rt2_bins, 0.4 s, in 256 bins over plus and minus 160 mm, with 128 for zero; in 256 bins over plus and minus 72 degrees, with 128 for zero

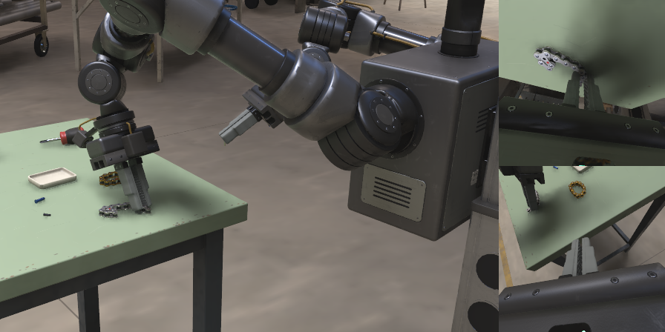R 393 212 75, 38 70 -60, 88 -48 0, 4. L 369 445 15, -44 -1 -90, 1 -100 0, 9. Camera -474 1112 503, 62 -69 -37, -73 -68 4

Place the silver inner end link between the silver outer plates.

0 128 128 128 128 128 128 247 128 128 128 128 128 128 243
